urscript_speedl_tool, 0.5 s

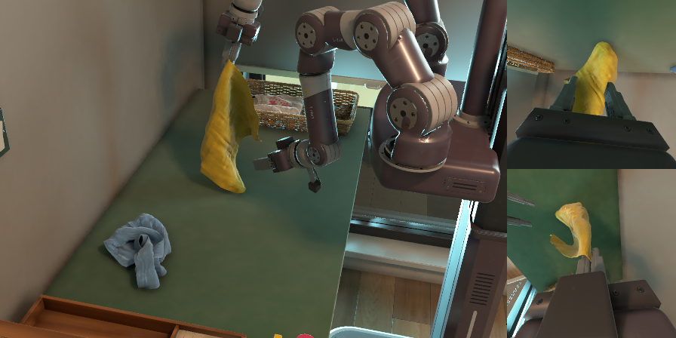R -52 623 1511, -27 96 4, -93 -27 26, 6. L 52 838 1387, -56 53 64, -75 0 -66, 51. Base. Camera 1744, 1 53 85, 100 -2 0

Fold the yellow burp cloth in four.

speedl(in_tool([0.000, 0.000, 0.000, 0.00, 0.00, 0.00]), a=5) # right
rq_move(247) # right
speedl(in_tool([0.000, 0.000, 0.000, 0.00, 0.00, 0.00]), a=5) # left
rq_move(116) # left
set_base([0.000, 0.000, 0.000])
